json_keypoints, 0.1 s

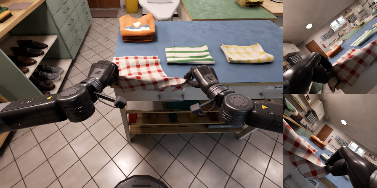R 519 -193 911, 65 18 -74, 72 19 67, 0, tips 16 39 125, 22 51 126, 3 48 126, -13 47 122, -28 49 109. L 501 103 938, 57 -12 -81, -79 16 -59, 0, tips 17 -43 122, 21 -58 125, 4 -58 124, -12 -54 122, -28 -56 110. Base. Head 0 46. Camera 123 -1 1308, 62 0 -79, 0 -100 0
{"right": {"points": [441.6, -214.2, 1000.3, 512.1, -195.0, 904.5, 526.4, -191.2, 917.9], "thumb": [15.9, 38.8, 125.3], "index": [21.9, 51.1, 125.9], "middle": [3.1, 48.5, 126.1], "ring": [-12.7, 47.2, 121.9], "little": [-28.0, 49.0, 109.5]}, "left": {"points": [432.4, 116.4, 1035.1, 493.4, 104.2, 932.0, 509.3, 100.9, 943.7], "thumb": [16.8, -43.1, 122.2], "index": [20.7, -58.1, 124.6], "middle": [4.2, -57.5, 124.1], "ring": [-12.4, -54.3, 121.5], "little": [-27.7, -56.4, 109.6]}, "base": [0.0, 0.0, 0.000], "head": [-0.001, 0.799]}

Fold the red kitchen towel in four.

{"right": {"points": [443.6, -214.6, 992.1, 514.0, -195.5, 896.3, 528.3, -191.6, 909.7], "thumb": [16.6, 55.1, 119.7], "index": [20.3, 40.4, 122.0], "middle": [4.0, 44.0, 123.7], "little": [-27.8, 49.3, 109.4]}, "left": {"points": [440.4, 114.2, 1013.3, 497.6, 102.9, 907.9, 513.9, 99.6, 919.0], "thumb": [16.3, -48.2, 120.0], "index": [20.4, -52.8, 122.8], "middle": [4.3, -57.1, 124.3]}, "base": [0.1, 0.0, 0.000]}
